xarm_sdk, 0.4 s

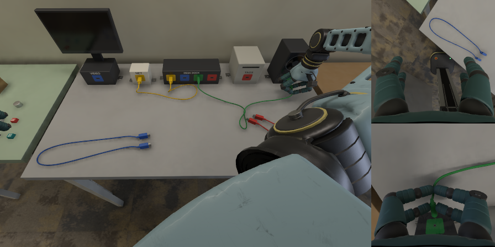R 216 -713 25, 0 0 -100, 73 69 0, 0, tips 19 -6 109, 19 8 109, -19 11 108, -19 -12 108. L 489 173 263, 0 0 -100, 0 -100 0, 112, tips 19 66 131, 19 -66 131, -19 -66 131, -19 66 131. Base. Head -40 55. Camera 108 -48 526, 44 -37 -82, -64 -77 0
right.set_servo_cartesian([216.4, -713.2, 25.4, 179.7, -0.1, 133.3])
right.set_gripper_position(0)
right.move_thumb(18.6, -5.6, 109.4)
right.move_index(18.6, 8.2, 109.2)
right.move_middle(-18.6, 11.4, 108.4)
right.move_ring(-18.6, -12.0, 108.4)
left.set_servo_cartesian([488.7, 173.0, 262.8, -180.0, 0.1, 0.0])
left.set_gripper_position(850)
left.move_thumb(18.6, 66.1, 131.0)
left.move_index(18.6, -66.1, 131.0)
left.move_middle(-18.6, -66.1, 131.0)
left.move_ring(-18.6, 66.1, 131.0)
base.move(0.0, 0.0, 0.0)
head.move(-40.0, 55.1)

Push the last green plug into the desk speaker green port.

right.set_servo_cartesian([228.1, -726.7, 26.4, 179.7, 0.1, 133.3])
right.move_thumb(18.6, -3.5, 107.3)
right.move_index(18.6, 3.6, 106.3)
right.move_middle(-18.6, 7.9, 106.2)
right.move_ring(-18.6, -8.0, 106.1)
left.set_servo_cartesian([488.8, 172.8, 262.8, -180.0, 0.2, 0.0])
base.move(0.1, -0.1, 0.0)
